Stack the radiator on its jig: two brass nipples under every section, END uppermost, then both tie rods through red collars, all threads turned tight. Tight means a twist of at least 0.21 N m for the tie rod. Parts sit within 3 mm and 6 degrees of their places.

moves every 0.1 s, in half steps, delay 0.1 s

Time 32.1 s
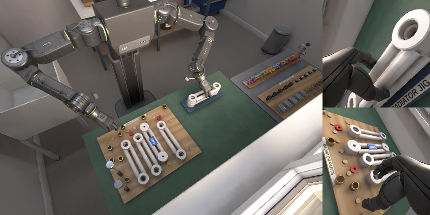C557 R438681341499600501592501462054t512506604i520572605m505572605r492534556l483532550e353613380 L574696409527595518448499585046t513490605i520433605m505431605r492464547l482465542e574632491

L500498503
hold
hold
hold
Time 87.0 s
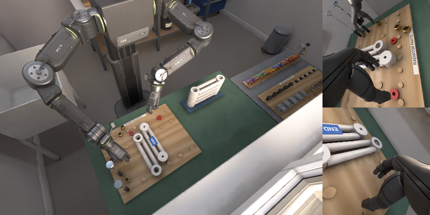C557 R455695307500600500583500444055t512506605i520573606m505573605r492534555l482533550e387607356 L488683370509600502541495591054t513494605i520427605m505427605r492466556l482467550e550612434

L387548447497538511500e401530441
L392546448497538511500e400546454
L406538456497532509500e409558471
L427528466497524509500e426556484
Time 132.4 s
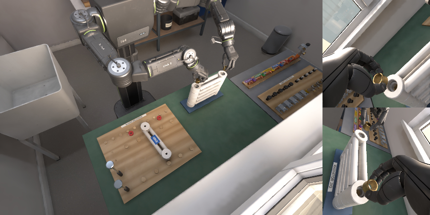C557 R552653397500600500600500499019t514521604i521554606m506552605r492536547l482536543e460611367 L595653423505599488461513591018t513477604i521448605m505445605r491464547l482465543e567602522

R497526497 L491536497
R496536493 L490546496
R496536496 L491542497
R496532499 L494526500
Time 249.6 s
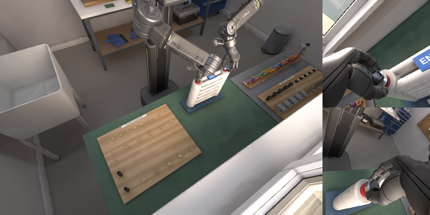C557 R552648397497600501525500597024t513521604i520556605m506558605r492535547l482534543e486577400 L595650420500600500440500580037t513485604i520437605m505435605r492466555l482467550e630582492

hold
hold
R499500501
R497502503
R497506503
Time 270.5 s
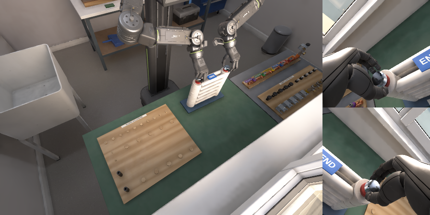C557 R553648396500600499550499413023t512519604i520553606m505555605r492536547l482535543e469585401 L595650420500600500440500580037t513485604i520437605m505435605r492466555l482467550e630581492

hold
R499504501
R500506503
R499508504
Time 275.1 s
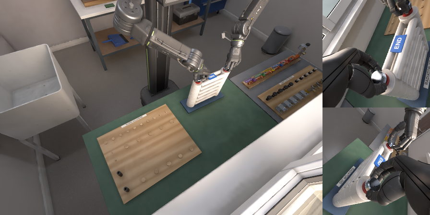C557 R552650396499600499590502544023t513522604i521558605m505557605r492534551l482533547e469573399 L595651420501600501521499598023t513478604i520443605m505442605r492466552l483467547e635571498

R499498501501556499500r500500498l500500498e504468496 L501494499499554501500i499509498m500510497r500500498l500500498e479432455
R499498501500552500500e523440494 L504494499499550499500i499508498r500500498
R497498503500554500500e518452495 L503496497497550497500t501488497i499506499m500507498r500500498l500500498e501524504
R500498506500556500500i498490497r499501498l500501499 L501496499499556499500t499486496i499507498m500507497r500500498l500499498
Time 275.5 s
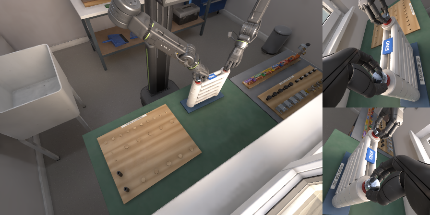C557 R552650396499600500599501512023t513522604i521558605m505557605r492534549l482533544e467566398 L595650420500600501552499586023t515479604i520443605m505444605r492466550l482467545e633560493

R500498506500558500500 L500496500499560501500t497483495i499508498m500507497r500499498e508572524
R500498503500562500500 L500496500499562501500t496482494i499509497m500508496
R499498501500570500500 L500496500499570501500m500508497l500499499
R499498501499594499500r500501499l500501499 L500496500500592500500r499499499e474552467
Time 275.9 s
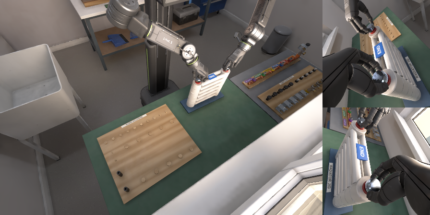C557 R552650397499600501598501478023t511522604i520557605m505557605r491535547l482534544e465566398 L595650420501600500577499563022t516479604i521443605m505444605r492465548l482466543e634570495

R500498500499618499500 L500496500500616500500t495482495
R500498500499634499500e543566508 L500496500499632501500e439534413
R499498499499626499500 L500494500500624503500
R500496500497586500500 L500494500500586503500
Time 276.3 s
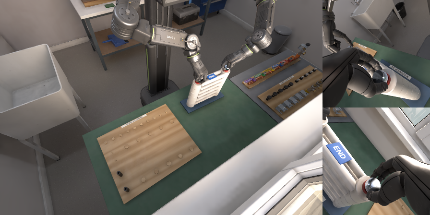C557 R552650397500600501564501423023t511522604i520557605m505557605r491535547l482535543e465579400 L595650420501600500600499503022t515478604i521443605m505443605r491465547l482465543e628577488

R500496500497544500500t504519494r500501500 Lt495484495r500499500
hold
L499496501501504499500
hold
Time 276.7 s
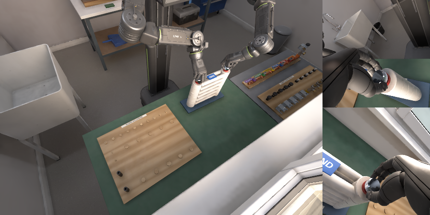C557 R552650396500600500540500408023t512521604i520557605m505557605r492536547l482535543e471583401 L596650420499600499597501475023t515478604i521442605m505443605r491464547l482465543e622579480

Rt504518495i498492498m500492497 Lt495486496
Rt502508498i499497499m500496498 L499496501t498494498i499504499m500504498
R500498500501498501500t499500500i501500500m500501500 L500496503501498499500t501500500i500499500m500499500
R500498500501466501500t500499500i501501500e484480496 L500496503501466499500t500501500
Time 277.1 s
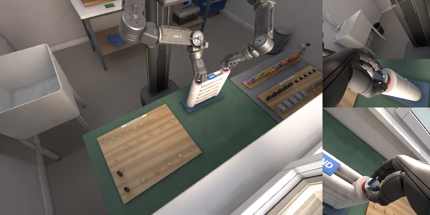C557 R552650396500600500540500408024t512521604i520557605m504557605r492536547l482535543e471583401 L595650420500600500597500475024t514478604i521442605m505442605r491464547l482465543e622579480

R499500501501422501500t500499500i500502500m500502500 L501498504501422499500t500501500i500499500m500499500
R497500503500384500500t500499500i500503500m500503500 L500498506500384500500t500502500i500498500m500498500e561482581
R496500504500366500500t500498499i500504500m500504500 L500498508499366501500t500504500i500497500m500496500
R497498503500380497500e487428490 L499496507500380503500i500497500
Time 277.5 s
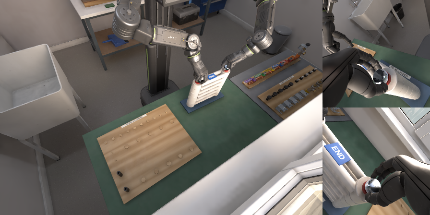C557 R552651397499600501576502435029t512518604i520560605m505560605r492536547l482535543e466578400 L596650420502600500598498520028t515480604i522439605m505440605r491464547l482465543e628577487

R499494499500406497500t500498500m500502500r500499503l500498502 L497496506499406504500
R499496499500430497500l500499502 L497496503499428504500t499502500i499500500r500502502l500500502
R499498499501440499500m501501500r500498506l501498505e548430491 L497498503499440501500r500502503l500501502e504446496
R497498497500446500500t501500500r500500503l500500503e544446495 L497498503499444501500t498501500i499501500r500501505l500502505e501458493
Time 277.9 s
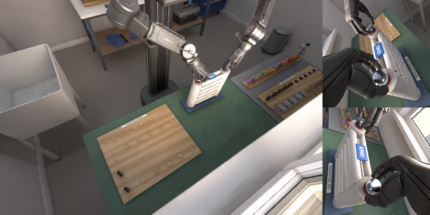C557 R552650397499600501599501486034t512516604i521562605m505562605r492535549l481534545e466567398 L596650420500600500573499569034t514484604i521437605m505437605r491465548l482465544e634571496

R499496496499450499500i499501500r500500503l500500502e528468497 L497498503499448501500l500501503e479414458
R500496500499454499500r500500502l500500501e492534500 L496498504501452501500t499500500r500500502e481434462
R500496503499456499500l500500501 L494496506501458501500r500500502l501500501e490462482
R496498504501456499500r500500502l500500501 L492498506501458501500l501500501e512524520
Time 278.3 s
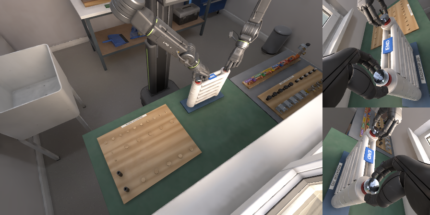C557 R552650396499600500599501515035t513516604i520563605m505563605r492535553l482533548e470561398 L596650420500600500549500587034t513484604i520437605m505437605r491466552l481467547e633559492

R497496503501456499500l500500501e489558506 L493498504500458500500r500500502l500500501
R499498504500456500500r500500501 L500498503500456500500l500500501
R501500504500450500500r500499501l501500501 L503500503500450500500r500500501l500500501
R500500503500422500500 L501500501500422500500r500500501l500500501
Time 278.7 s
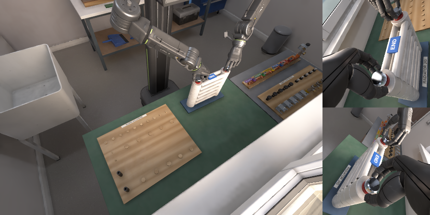C557 R552650396499600500592501540035t513516604i520563605m505563605r492534555l481533549e467571399 L595650421500600501526499597034t513484604i520437605m505437605r492466554l482467549e635564496

R499500501500392500500 L500500500499392499500e490578502
R499498501500372500500l500499501 L501498499499370499500l501500501
R500498503501374499500e613514509 L500498500497372497500e465556453
R501496504501410499500 L499498501499410499500
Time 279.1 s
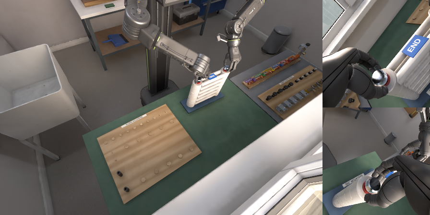C557 R552650396499600499553501585035t513516604i520563605m506563605r492534556l482533550e476578399 L596650420499600501465499594034t513484604i520437605m505437605r492466555l482467550e634576498

R500496503
hold
R497498503499496501500
L497498503
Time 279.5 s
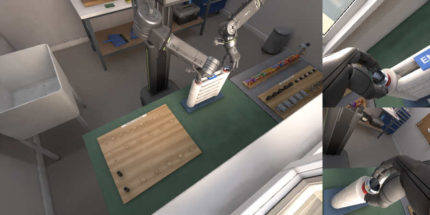C557 R552650396500600500525500597035t513516604i520563605m506563605r492534556l482532550e486578400 L596650420499600500439500580034t513484604i520437605m505437605r492466555l482467550e631580493

hold
hold
R499498501
hold
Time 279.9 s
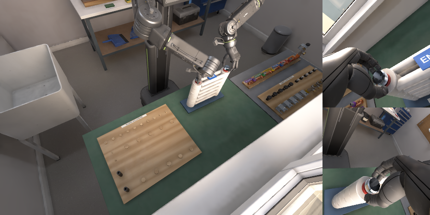C557 R552650396500600500525500597035t513516604i520563605m506563605r492534556l482532550e487578400 L596650420500600500440500580034t513484604i520437605m505437605r492466555l482467550e631580493

L499498501
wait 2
Rt500503500i500497500m500496500 Lt500497500i500503500m500504500
R500500503500502500500t500504500i500496500m500495500 L500500503499502499500t500495500i500505500m500505500
R499500504500504500500i500496500m500495500 Lt500495500i500505500m500505500
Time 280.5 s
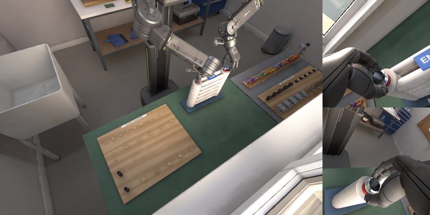C557 R552650396500600500525500597032t513517604i520561605m505561605r492534556l482532550e486578400 L596650420500600500440500580031t513483604i520439605m505439606r492466555l482467550e631580492

Rt500504500i500496500m500495500 Lt500496500i500505500m500506500
R499498504500504500500i500496500m500494499 L499498501500504500500t500501500i500501500m500506500
R499498501500510500500t500499500i501500500m500499499 L499500501500512500500t500499500i499502500m500501500
R499498501499548499500t500507499i500498500m500497499r500500499l500500499 L499500501500548500500t500491498i499505499m500503498r500500499l500500499
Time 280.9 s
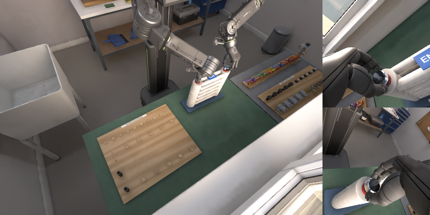C557 R552650397500600500527500596026t513519604i520558605m506557606r492534556l482532550e486578400 L596650420500600500441500581026t513481605i521442606m505444606r492466555l482467550e631580493

R499500501499590499500t501515496i499494498m499493497r500500497l501500498e425486491 L497500503500590500500t501483496i499508498m500506497r500500497l500500498e528464538
R496498501499622499500t502519495i498491498m499491497 L497498503500620500500t501482495i499509498m500507497
R497498503501630499500l501500498 L497496503499628501500t501481494i499509497m500508497l501500498
R497496503503602497500t504518495i499490498m500491497r500500498l501500498e441464495 L499494504497602503500i498510497r500500498l501500498e509434503
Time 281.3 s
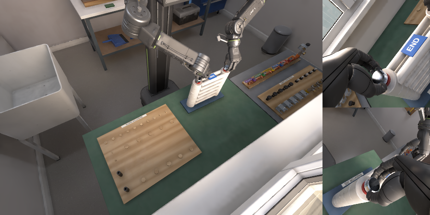C557 R552650396499600498571502571023t511521604i520558605m505556605r492534553l483532548e476576399 L596651420501600501488499599023t513479604i520443606m505443605r492466553l482467548e634576498

R499496504503568497500i499490497r500500498 L500494503496568501500m500510496r500500498
R499498504501542499500r500500498l500500498 L499494501496540501500t502483495r500500498l500500498
R499498504500532500500r500500498l500500498 L499494501499530501500
R497498506499528499500 L497496503500528500500r500500498l500500498
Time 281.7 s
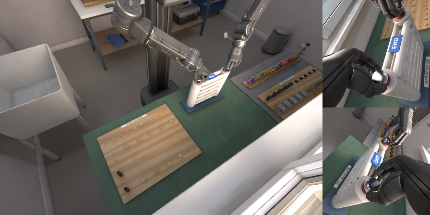C557 R552650396499600500593501536022t512521604i520557605m505555605r492533551l483533546e468570398 L596651420500600500529500596023t513478604i520442605m505443605r492466551l482467546e635567498

R499496504499528499500t504519494r500500498l500501498 L497496503500528500500
R499496504500526500500 L496496504500526500500
R499498504500526500500e511484497 L497496506500526500500t501482495r500499498l500499499e467438448
R499498504500526500500t505519494r500501499l500501499e521464498 L497496500499524499500e480468469
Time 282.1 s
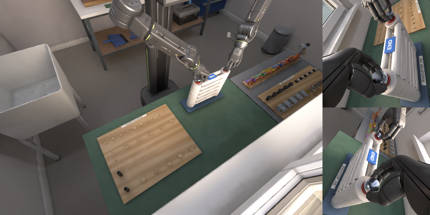C557 R552650396499600500598501521022t511521604i520557605m505555605r492533549l482533544e468566398 L596651420500600500544500590023t513478604i520443605m505444605r492466549l482467544e633559492

R499496504499528499500e524458498 L499494501497526497500
R499498507500534500500e524466498 L499494501499532499500
R500498508500540500500 L501496504500540500500t499481494i499509497m500507497r500499499l500499499e528600552
R500498508500546500500t504518495r499501499l500501499 L501496504499548501500
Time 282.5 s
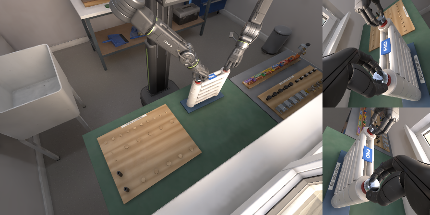C557 R552650396499600500600501503022t512521604i520557605m505555605r492534548l482534543e471560398 L596651420501600500559499581023t514479605i520443605m505445605r492465548l482466543e632559491

R499498507500550500500 L501496504499550501500
R499498504499552499500 L500494503497552500500
R500498506500566500500 L500494503497564500500
R500498506500594500500 L500496503499592499500
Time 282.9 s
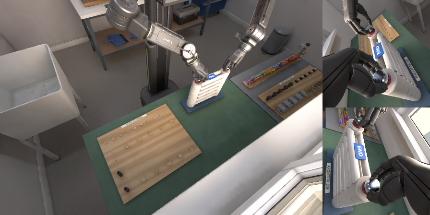C557 R552650396499600500597501475022t511521604i520557605m505555605r491535547l482535542e465567398 L596651420500600500580500561023t514479604i520443605m506444605r492464547l482465542e634572496

R501498504499618499500t507519495r500501499e519572510 L500496503500618500500
R501496504499634499500e554558505 L500496503500634500500e435530406
R501496504496620499500 L500494503500618503500e433510408
R501496504497578500500 L501494504500576503500
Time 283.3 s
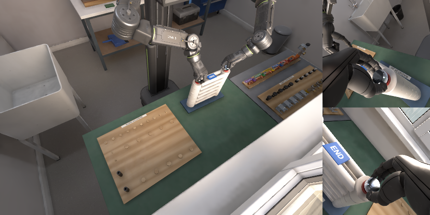C557 R551650396500600501561501421023t511521604i520557605m505555605r491536547l482535542e466578400 L595651420500600500600500499023t514478604i520442605m506443605r492464547l482465542e628579488

L501494504
Lt498483495m499509497
hold
hold
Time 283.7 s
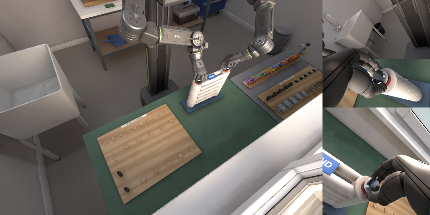C557 R551650396500600501540501408023t512521604i520557605m505555605r491536547l482535542e472582400 L595651420499600500597501476023t513478604i520442605m505443605r492464547l482465542e623579480

R501498504 L501498504500500500500
hold
Rt507520494
hold
Rt505513497i499494499m500495499 Lt499489497i500507499m500506498
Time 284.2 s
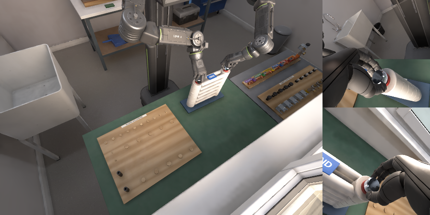C557 R551650396500600500540501408022t512521604i520557605m505555605r491536547l482535542e472582400 L595651420499600500597501476023t513478604i520442605m505443605r492464547l482465542e622579480

Rt501503500i500498500m500499500 Lt500497500i500502500m500502500
R503498503500484500500t499499500i500501500m500501500 L501496504500486497500t500501500i500499500m500499500
R503498503500444500500t500499500 L503496503500444497500t500501500i499498500m500499500
R501500504500402500500t500499500i500502500m500502500e449462495 L503496503501402499500t500502500i499498500m500498500e552486570
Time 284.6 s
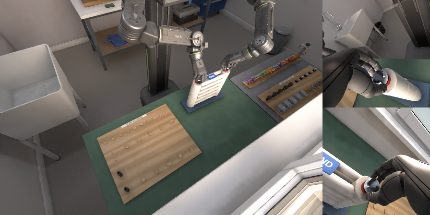C557 R552650396500600501544501410026t511519605i520558605m505557606r491536547l482535542e472581400 L596650420500600500598500480026t513480605i520441606m505442606r492464547l482465542e623579481

R499498504500374500500t500498500i500503500m500502500 L501498504499372501500t500503500i500498500m500498500
R497498503500372500500t500496500i500504500m500504500e473428491 L500498506499372501500t500504499i500497499m500497499e552464578
R497496500500398497500i500501500m500503499 L499496504497398503500t500503500m500497499
R499494499500428497500t500498500m500502499 L497496503499428504500
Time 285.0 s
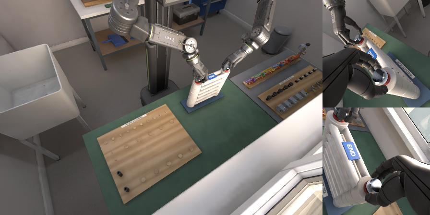C557 R552651397498600501591502459032t512516605i520561605m505560606r491536547l482535542e464574399 L596651420502600500589498546032t513483604i520437605m505438605r492464547l482465542e632576493

R499496499500448497500i500500499m500502500r500499502l500499502 L497498503499448504500i500501500m500499500r500502502l500501501
R500498500500456500500t501501500i500501500r500499503l500498504 L497498503499454501500r500502505l500502504e504460499
R499498501500458500500r500499506l500499503 L497498503500456500500r500501504l500501503
R499496499500460500500l501498503e552444498 L497498503500458500500r500500503l501501505e498464487
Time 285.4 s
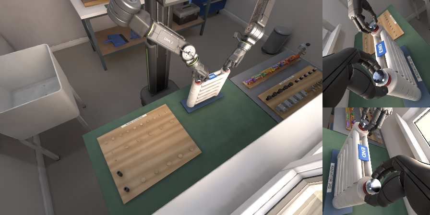C557 R552650397499600500600501491034t512515605i520562605m505563605r492535549l482534545e467564398 L596650420500600500569500573034t513484604i520437605m505437605r492466550l482467545e635570496

R500496497499460499500r500500502l501499504 L497498503500458500500r500500502
R500498500499458499500r500500502 L497498506501458501500l500500503e477430458
R499498504500456500500 L494498506501458501500m501500500r500500502e488458478
R494498503501456499500r500500502l500500501 L492498506501458501500l500500501e506508508
